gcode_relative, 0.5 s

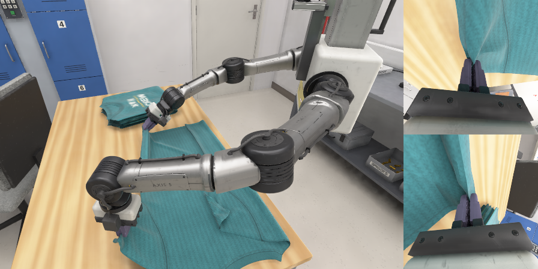R 697 211 63, 59 45 -67, 53 41 74, 4. L 513 676 90, 2 2 -100, -98 -18 -2, 4. Base. Camera 228 943 622, 23 -78 -58, -96 -29 0

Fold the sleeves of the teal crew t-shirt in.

T1 G91 G1 X-1.5 Y-1.7 Z0.9 A-0.6 B1.0 C-0.1 S0.0
T2 G91 G1 X-29.6 Y-20.4 Z40.9 A1.6 B-3.3 C6.7 S5.1
